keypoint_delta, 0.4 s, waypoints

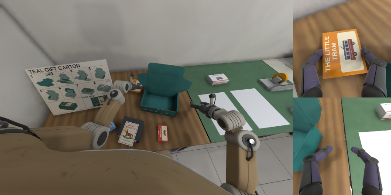R 317 524 320, -4 67 74, 100 3 2, 49, tips 0 -34 146, 0 32 146. L -88 579 516, 22 72 66, 95 0 -32, 99, tips 0 58 147, 0 -57 148. Base. Head 14 55. Camera 606, 0 82 57, 100 0 0

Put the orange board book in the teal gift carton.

R500499499t500500500i500500500 L468466417486502505514501495t500471499i500545494 B500500500
